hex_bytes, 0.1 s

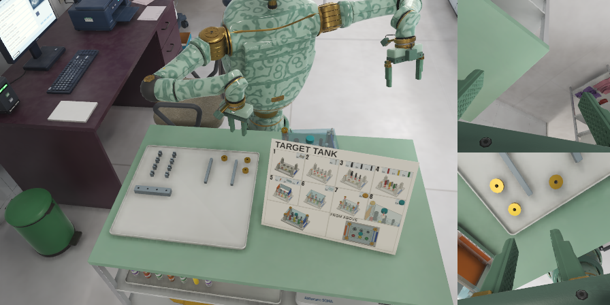R -37 908 959, 1 100 -1, -86 1 51, 38. L 574 825 1087, 11 92 -37, 96 0 28, 110. Base. Camera 1056, -6 73 68, 100 8 0

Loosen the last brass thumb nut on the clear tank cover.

76176080480A7FE8E3A69800800800800800800000800800800
